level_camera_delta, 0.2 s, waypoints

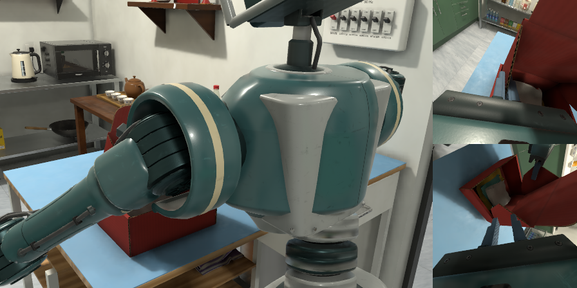R 9 324 1010, -71 69 -16, -63 -72 -31, 26. L -226 387 870, -61 42 67, 72 -5 69, 3. Base. Camera 570, 1 33 94, 100 -3 0

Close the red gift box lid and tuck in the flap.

R502494504483501504500 L500501500499500500502 B500500500
